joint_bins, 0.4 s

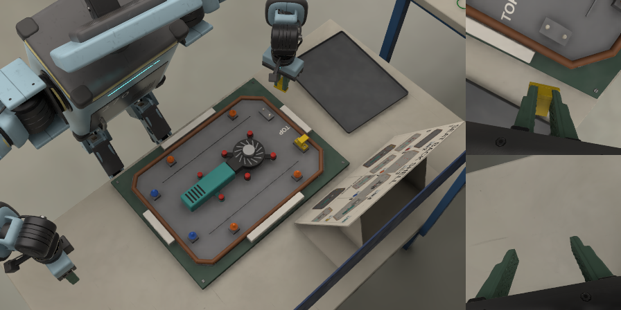R joints 122 83 -87 119 -85 98 -53, 392 -421 136, 0 0 -100, -100 2 0, 70. L joints 130 88 -105 136 89 -89 -29, 331 378 79, 0 0 -100, -97 -23 0, 17. Torso joints 420. Base. Camera 999 -371 1438, -38 31 -87, 67 74 -3

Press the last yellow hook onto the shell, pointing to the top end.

128 128 128 128 128 128 128 162 140 81 111 131 133 142 132 0 128 128 128 128
